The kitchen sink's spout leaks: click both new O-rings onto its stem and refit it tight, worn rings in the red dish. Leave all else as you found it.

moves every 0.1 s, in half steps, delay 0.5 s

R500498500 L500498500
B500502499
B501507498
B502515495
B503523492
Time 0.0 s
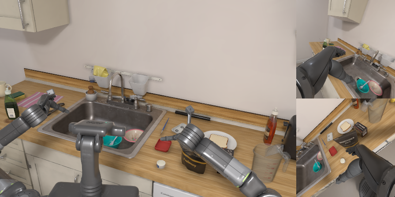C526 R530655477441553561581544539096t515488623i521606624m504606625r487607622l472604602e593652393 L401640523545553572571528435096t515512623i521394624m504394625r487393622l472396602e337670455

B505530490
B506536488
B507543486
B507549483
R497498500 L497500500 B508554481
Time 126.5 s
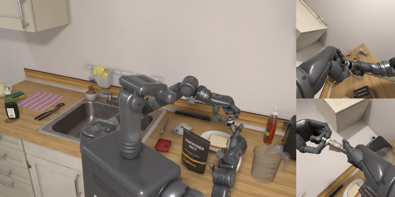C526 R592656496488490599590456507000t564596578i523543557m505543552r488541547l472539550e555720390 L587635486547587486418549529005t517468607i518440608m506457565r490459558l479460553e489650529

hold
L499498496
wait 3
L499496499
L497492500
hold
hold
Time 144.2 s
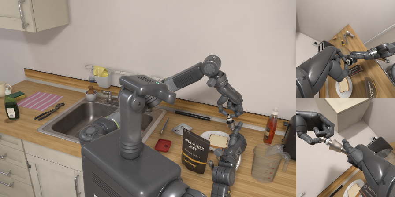C526 R592654496488491599589455507000t564596578i523543557m506543552r488542547l472539550e556720391 L584631487496600504406495534003t517464608i517437610m506455563r490458556l478459551e504624517

L493476499507516496500
L494476497509522494500
L494478497509522494500
L494478497506514497500
hold
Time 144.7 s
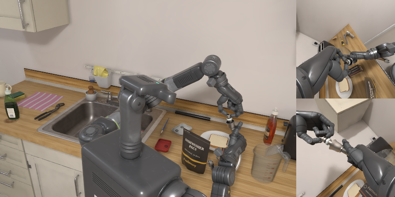C526 R591654496488491599589455507000t565596578i523543557m506543552r488542547l472539550e556720391 L584631487496600504406494534003t517464608i517436610m506455563r490458556l478459551e504624517

hold
hold
L493478499494488500500e494482500
L493480501489476503500
L493480501486470503500
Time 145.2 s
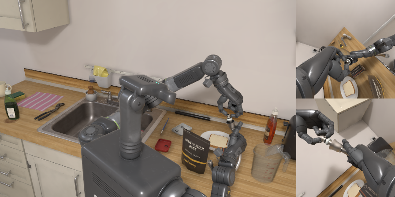C526 R591654496488491599589455507000t565596578i523543558m506543552r488542547l472539550e556720391 L584630488499599511412494547003t519463608i517436610m506455563r490458556l478459551e505624517

L493480501486468503500
L493478501487470501500
L493478501489474503500
L493482501493484501500t504478480i507528479
Lt503478484i505523485
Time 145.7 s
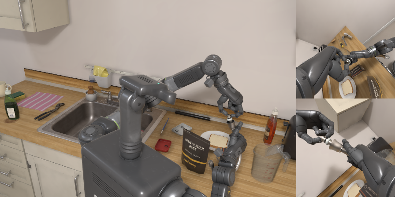C526 R592654496488491599589455507000t565596578i523543557m506543552r488542547l472539550e556720391 L584630487497600508409494540003t518463608i517436610m506455563r490458556l478459551e504623517

L499500499t499504503i499498504m500501512r500502510l501502508
Lt499499502i500501502
Lt501490495i502509496m500501507r500501506l500501505
Lt503480487i504518488m500500499r500500499l500500499
L497498497500502494500t502486489i503513490
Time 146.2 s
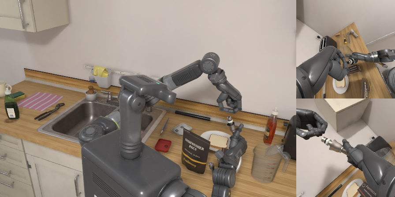C526 R593656496488491599589456507000t564596578i523543557m505542552r488541547l472539550e555720389 L583628488494600497402495519000t519458603i520447604m506455563r490458556l478459551e502622518

L497498497499504487500t501499496i501500497m499500500r501500500l501500500
L496498499499508479500t500511500i499488500m500500502r500500502l500500502
L494500497499512473500t499515503i498485502m500500502l500500502
L494500497499512470500m500500502r500500502l500500502
L494500497498512469500t500506501
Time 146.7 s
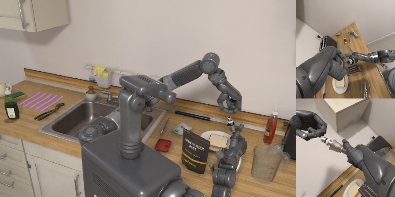C526 R593656496488490599590456506000t564596578i523543557m505542552r488541547l472539550e555720390 L583628488494600496402495519000t518458606i519448607m507457573r490460565l478461558e503622518

L496502496495512469500t500501499
L497506497495510469500
L500510497493506470500i500501500
L501512496490502470500
R499498499 L503514497492500477500
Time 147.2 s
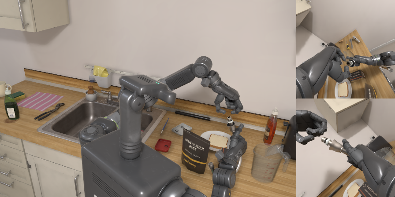C526 R592656496488489599590456507000t564596578i523543557m505542552r488541547l472539550e555720390 L584628487513599496404514526011t517471607i518435608m506457573r490460565l478461559e498629523

L503514497496500487500
L504512496
L504510496
L504510496
L503508497
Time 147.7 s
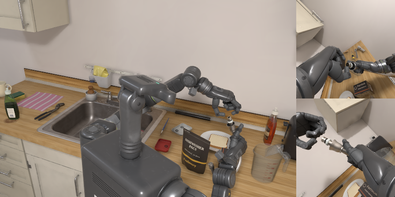C526 R592656496488490599589456507000t564596578i523543557m505542552r488541547l472539550e555720390 L585630486537592490413538531012t517472607i518434608m506457574r490460566l478461560e491643529

hold
L499500499
hold
hold
hold
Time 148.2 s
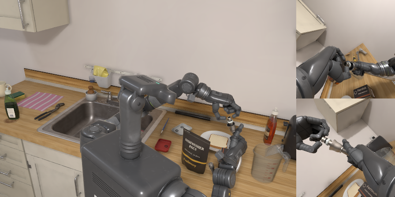C526 R593656496488489599589456506000t564596578i523543557m505542552r488541547l472539550e555720390 L587634486545589487417546530012t517472606i518434608m506457574r490460566l478461560e490648529

L499500499
L500502500
hold
L499500499
hold
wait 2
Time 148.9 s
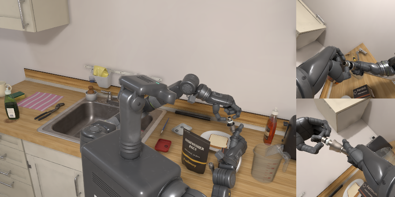C526 R592656496488489599590456506000t564596578i523543557m505542552r488541547l472539550e555720390 L587635486544589487417546530012t517472606i518434608m506457574r490460566l478461560e490649529

Lt500495500i500505500
hold
L497498500i500505500
Li501506500
Lt500503499i500501499
L497498497t501493496i502509494m500500499r500500498l500500498
Lt502483491i503516489m500500497r500500497
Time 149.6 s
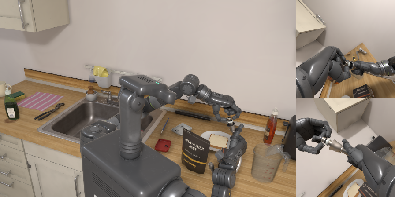C526 R592656496488489599590456506000t564596578i523543557m505542552r488541547l472539550e555720390 L587635486544589487417546530008t517470607i518437608m506457574r490460566l478461560e490649529

Lt503478487i505521485l501500497
Lm500500497r500500497
Lt503478486i504523484m500500497r500500497l501499497
Lm500500497r500500497
Lm500500497r500500497l500500498
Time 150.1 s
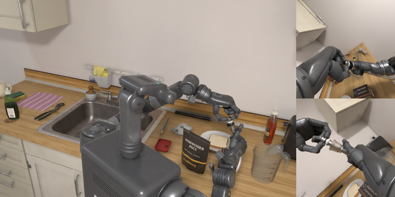C526 R592656496488490599589456506000t564596578i523543557m505542552r488541547l472539550e555720390 L587635486544589487416546530004t517468606i518440607m506457573r490460565l478461559e489649529

Lm500500497r500500497l500500498
hold
Lt503478485m500500497r499499498l500499498
hold
hold
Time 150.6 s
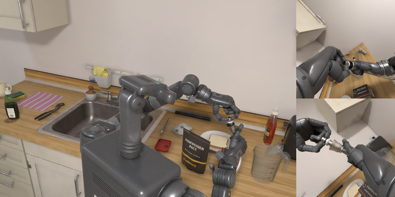C526 R592656496488489599589456506000t564596578i523543557m505542552r488541547l472539550e555720390 L587635486544589487417546530003t518466606i518440608m506457568r491460560l479460555e489649529

Lm500499499r500499499l500499499
hold
hold
Lm500499499r500498499
hold
hold
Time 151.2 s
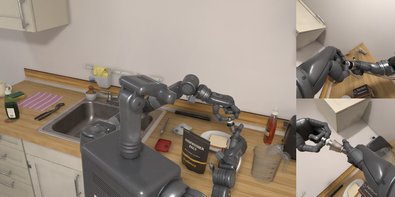C526 R592656496488489599589456506000t564596578i523543557m505542552r488541547l472539550e555720389 L587635486544589487417546530003t518466606i518440608m506457564r490459557l478459552e489649529

hold
L497496500
L496492499
L494490500
L494490500
hold
L496492499
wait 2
L496490499
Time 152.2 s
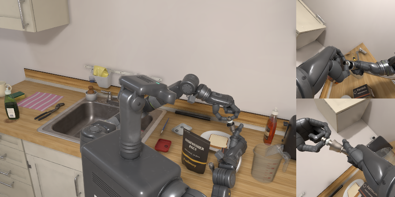C526 R592656496488489599589456506000t564596578i523543557m505542552r488541547l472539550e555720390 L587635486544589487416546530003t518466606i518440608m506455562r490457556l478458551e489649529

L494486500
L492484500
L492484500
hold
L494486500
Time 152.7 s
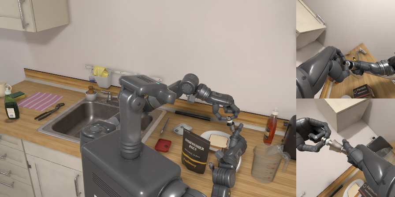C526 R592655496488490599589455506000t564596578i523543557m505542552r488541547l472539550e555720390 L586634486544589487416546530003t518466607i518441608m506455562r490457556l478458551e489649529

hold
hold
L494484500
L492482500
hold
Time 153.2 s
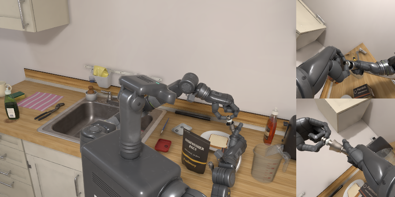C526 R592655496488490599589455506000t564596578i523543557m506542552r488541547l472539550e555720390 L586634486544589487416546530003t518466607i518441609m506455562r490457556l478458551e489648529

hold
L494484500
hold
hold
L492482500
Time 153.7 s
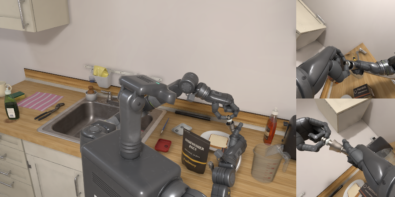C526 R592655496488490599589455506000t564596578i523543557m506542552r488541547l472539550e556720390 L586633486544589487416546530003t518466607i518441609m506455562r490457556l478458551e489648529

L492480500
hold
L493480501
hold
hold
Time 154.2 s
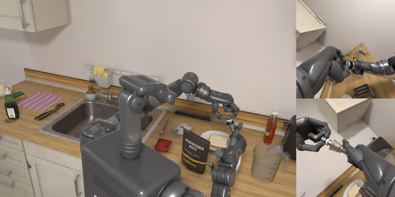C526 R592655496488490599589455506000t564596578i523543557m506542552r488541547l472539550e556720390 L586633486544589487416546530003t518466607i518441609m506455562r490457556l478458551e489648529

L492478500
hold
L492480500
hold
hold
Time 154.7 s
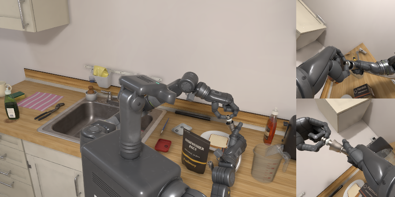C526 R592654496488491599589455506000t564596578i523543557m506542552r488541547l472539550e556720390 L586633486544589487416546530003t518466607i518441609m506455562r490457556l478458551e489648529

hold
hold
hold
L499498496
hold
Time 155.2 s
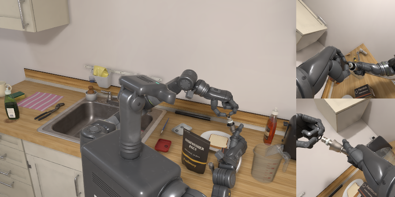C526 R593656496488490599589456506000t564596578i523543557m505542552r488541547l472539550e555720390 L585630487544589487417546530003t519466607i518441609m506455562r490457556l478458551e489646529

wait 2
Lt500482487i504520485
Lt500486491i504516489l500500499
Lt499490494i503513492
Lt499493495i502511493
Lt499494496i500509494
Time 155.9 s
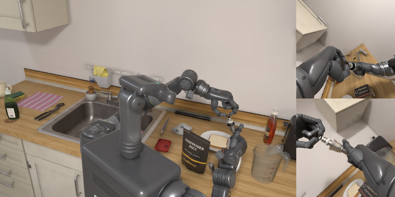C526 R592656496488489599590456506000t564596578i523543557m505542552r488541547l472539550e555720390 L585630486544589487417546530003t519466607i518441609m506455562r490457556l478458551e489646529

Lt500496497i497508494l500500501
Lt501497498i501507495
L494492500
L487486504500498500500t500498498i501506496
L473484518499488501500t499499499i500505498m500500501r500501501l501500501
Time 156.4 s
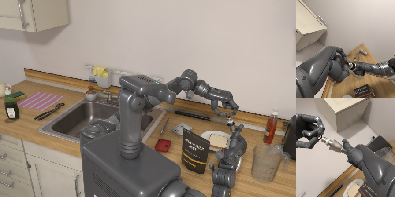C526 R592656496488489599590456506000t564596578i523543557m505542552r488541547l472539550e555720390 L585630486544589487417546530003t516466606i520441609m506455562r490457556l478458550e489646529

L457488533497478506500m500501502r500501502l501501501
L437496553496466510500m500501503l501501502
L423508570494456511500e423484527
L416516580494448514500i501504497
L413520582493444515500
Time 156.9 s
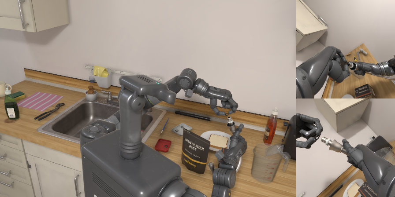C526 R593656496488489599590456506000t564596578i523543557m505542552r488541547l472539550e555720390 L583629487544589487416546529004t518467606i518441608m506455562r490457556l478458551e489646530

L416524582493444515500
L417530581494444514500
L423544575496448513500
L428560570498450510500
L436576563503454506500
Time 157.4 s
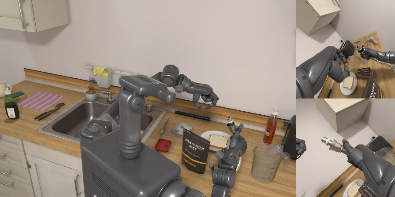C526 R592656496488490599589456507000t564596578i523543557m505542552r488541547l472539550e555720389 L568630503540592497408540498003t517467607i518441608m506456565r490458558l478459553e472643536

L440588556506456503500
L443598553506458503500e432532491
L446600553507458501500
L447598552507460501500
L447598549506460500500
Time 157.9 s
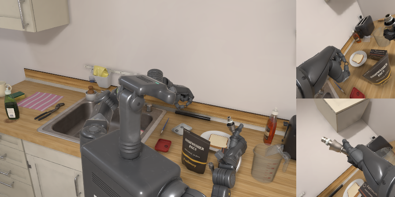C526 R592656496488490599589456507000t564596578i523543557m505542552r488541547l472539550e555720390 L544643526527596510419529449003t517467607i518441608m506456565r490458558l478459553e453644538

L456594543503466503500
L466592534499474504500
L480586522493484507500
L491582511489490508500e493516496
L499580504484496510500
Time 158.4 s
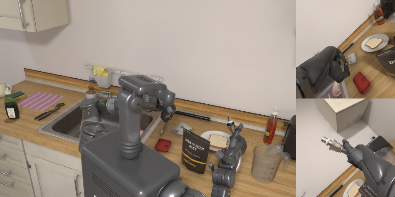C526 R592656496488490599589456507000t564596578i523543557m505542552r488541547l472539550e555720390 L529669541520595524443531424003t517467607i518441608m506456565r490458558l478459553e435653535

L500576500483498508500
L501570499483500508500t500498498i501504499
L501562499486500508500
L501542499491500506500
L501524499494500503500
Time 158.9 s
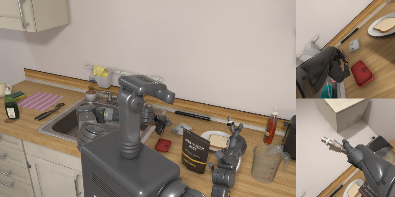C526 R592656496488490599589456507000t564596578i523543557m505542552r488541547l472539550e555720390 L522692548511597522456524414003t517467607i518441608m506456566r490458558l478459553e429660532

L500510497
hold
hold
hold
hold
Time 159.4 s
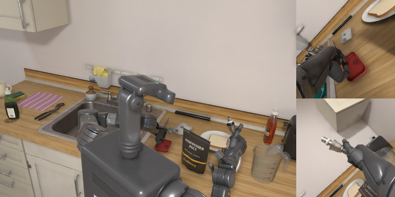C526 R592656497488490599589456507000t564596578i523543557m505542552r488541547l472539550e555720390 L522708548504599509455510411003t517467606i519441609m506456566r490458558l478459553e430665532

hold
L504496499
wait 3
L500500497
L501506496499500501500
L501512496496500501500
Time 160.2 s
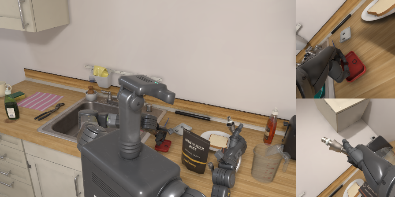C526 R592656496488490599589456507000t564596578i523543557m505542552r488541547l472539550e555720390 L523709548504600509455509411003t517467606i519441609m506456566r490458558l478459553e430665531

L503514497494500503500
L503510497
L504508496499502501500
hold
hold
hold
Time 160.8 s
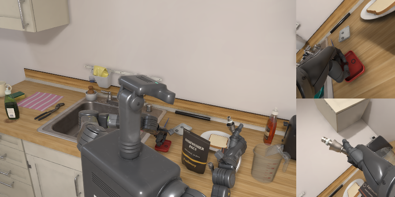C526 R592656496488490599589456507000t564596578i523543557m505542552r488541547l472539550e555720390 L523711548503600507455507411003t517467606i519441609m506456566r490458558l478459553e431666531

L500498497
L500500497499498501500
hold
L501498499500500500500
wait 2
Li500503498
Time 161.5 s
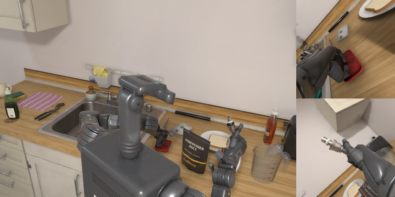C526 R592656496488490599589456507000t564596578i523543557m505542552r488541547l472539550e555720390 L523713547502600505454506411003t517467606i519441609m506456566r490458558l478459553e431667531

L500498497t500499499i500501499
Lt500501500i500499500
Lt500502500i500499500
Lt500503500i500498500
Lt500505501i499494500m500500503r500500502l500500502
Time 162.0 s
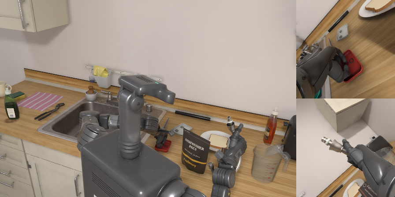C526 R592656496488490599589456507000t564596578i523543557m505542552r488541547l472539550e555720390 L523713547502600505455505411003t517467606i519441609m506456566r490458558l478459553e432667531

Lt500503500m500501505r500502504
Lt500501500i499497499m500501505r500502504
Lr500502503l500500502
Li500499500r500500502
Li500499500
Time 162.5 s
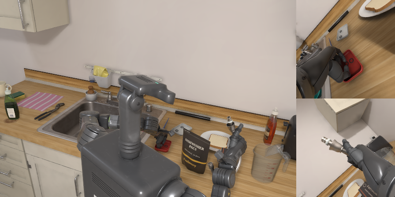C526 R592656496488490599589456507000t564596578i523543557m505542552r488541547l472539550e555720390 L523713547502600505455505411006t517469606i518440609m506456566r490458558l478459553e432667531

Ll500501501
hold
Ll501501501
Li500499501
L500494497t500501501
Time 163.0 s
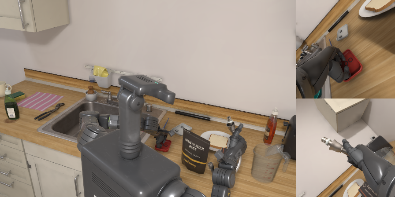C526 R592656496488490599589456507000t564596578i523543557m505542552r488541547l472539550e555720390 L523713547502600505455505411010t517471606i518435608m506457571r490460563l478459556e432667531

L500490497501500499500
L500484497504500499500t500501500
L500478497506500497500m500500502r500500501l500500501
L500470497507500496500i500501500r500500502
L500468497507500496500i500501499m500499502l500500502
L500478497506500497500
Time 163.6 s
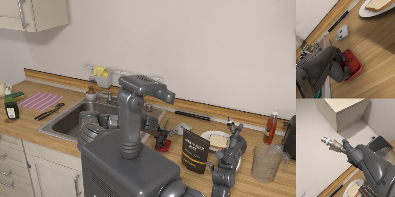C526 R592656496488490599589456507000t564596578i523543557m505542552r488541547l472539550e555720390 L523713547502600505455505411010t517471606i518435608m506457571r490459564l479461558e432667531

L500490497
Lm500500501
hold
hold
hold
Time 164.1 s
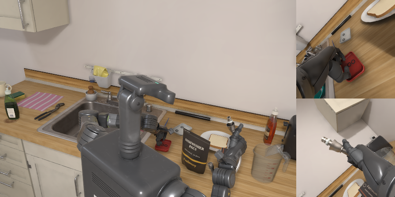C526 R592656496488490599589456507000t564596578i523543557m505542552r488541547l472539550e555720390 L523708547505599510455511411011t517471606i518435608m506457573r490459565l479461559e431666532

L501488499t499506500i499494500
L503476500500502500500t499511501i498489500
L510464507501506499500t498515505i498485505
L515458519504508499500t497515512i498483514e504480507
L528456537504510499500t499514515i499485516
L539462551503512497500t501510511i500491510
L552470564503514497500t502504506
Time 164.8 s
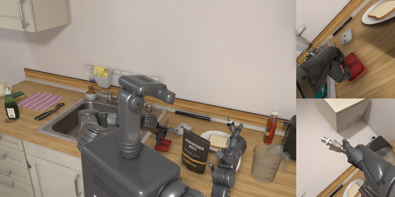C526 R592656496488490599589456507000t564596578i523543557m505542552r488541547l472539550e555720390 L523706547505599511455512411013t517473606i517434608m506456574r490459566l479461560e431665532

L556478571504514496500t501501502
L556486574506516497500t501501501
L556492574506514497500t499501500
L556498574504514496500e548498506
L557504573506514494500e549498505
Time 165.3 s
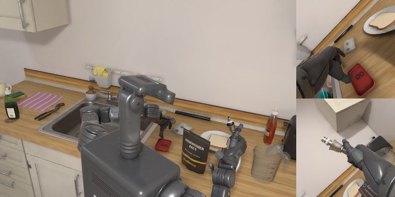C526 R592656496488490599589456506000t564596578i523543557m505542552r488541547l472539550e555720390 L530696557508599512448514416049t516497623i515409625m506456574r490459566l479461560e433662533

L553508569507514496500
L546512561506512497500
L535516547503510497500
L525520531503506497500
L514522517
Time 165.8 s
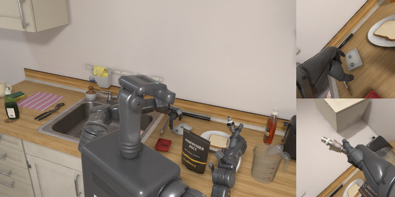C526 R592656497488490599589456506000t564596578i523543557m505542552r488541547l472539550e555720390 L543694575511598514438518423050t516497625i515409625m506456574r490459566l479461560e445662535

L504522504
L500516500
L500510497
hold
hold
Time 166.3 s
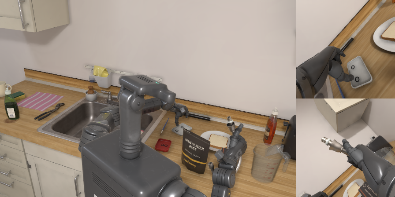C526 R592656497488490599589456506000t564596578i523543557m505542552r488541547l472539550e555720390 L554698590515598515431521430050t515497625i515409625m506456574r490459566l479461560e457662535

hold
hold
L500502494
L499506493
L499508493500502500500
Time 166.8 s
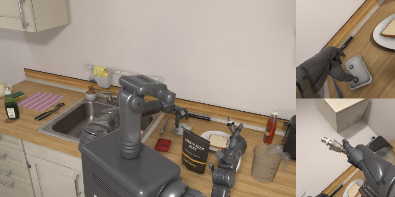C526 R592656497488490599589456507000t564596578i523543557m505542552r488541547l472539550e555720390 L555702591516597516431522431050t515497625i515409625m506456574r490459566l479461560e458664535

L499508496
L500508497
L500506497
hold
hold
hold
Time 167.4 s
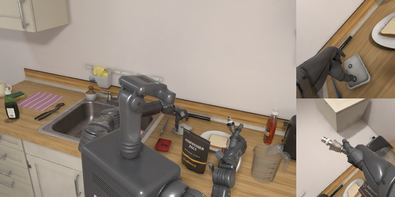C526 R592656497488490599589456507000t564596578i523543557m505542552r488541547l472539550e555720390 L555704590516597516431522431050t515497625i515409625m506456574r490459566l479461560e458665535

L500500497
L500502497
hold
hold
hold
L500500497
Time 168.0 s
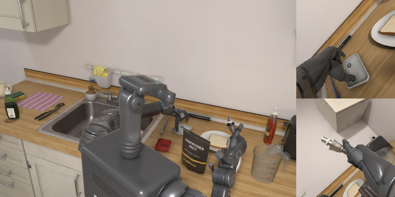C526 R592656497488490599589456507000t564596578i523543557m505542552r488541547l472539550e555720390 L555706590516598516431522431050t515497625i515409625m506456574r490459566l479461560e458666534

L500502497
hold
hold
Lt500501500
L499498499
L500496497
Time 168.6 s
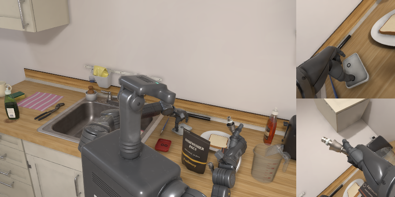C526 R592656497488490599589456507000t564596578i523543557m505542552r488541547l472539550e555720390 L555706590516598516431522431050t515497625i515409625m506456574r490459566l479461560e458666534

L504494499
L513494499
L518496499
L521496499
L520496500
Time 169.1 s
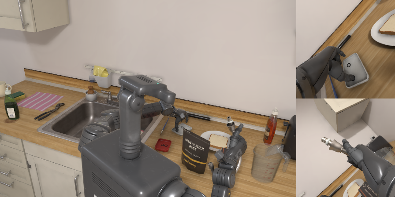C526 R592656497488490599589456507000t564596578i523543557m505542552r488541547l472539550e555720390 L555707590516598515431522431050t515497625i515409625m506456574r490459566l479461560e458666534

L521496499
L520498500
L521496499
L520496500
L521496499
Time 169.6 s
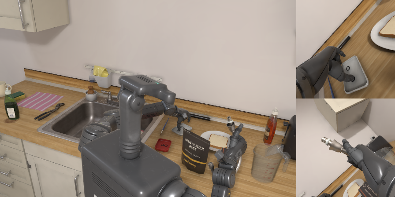C526 R592656497488490599589456507000t564596578i523543557m505542552r488541547l472539550e555720390 L559706591516598516431522431050t515498625i515409625m506456574r490459566l479461560e462666534

L516496499
hold
L499492499
L496486499
L496480499
